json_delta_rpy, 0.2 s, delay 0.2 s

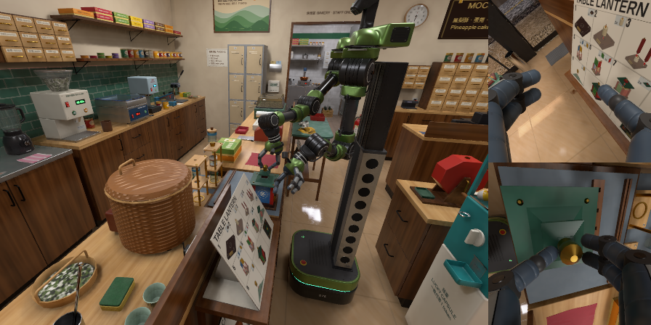R 445 346 1107, 30 3 -95, 95 9 30, 26, tips 0 -22 145, 12 21 146, -12 21 147. L 341 638 1161, 27 86 -44, 73 -48 -49, 65, tips 0 41 145, 12 -40 146, -12 -40 146. Base. Camera 333 1383 1611, 19 -89 -42, -98 -22 1

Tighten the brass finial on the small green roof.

{"right": {"position": {"x": 1.3, "y": -0.7, "z": 0.0}, "rotation": {"roll": 0.2, "pitch": -0.2, "yaw": 22.9}}}
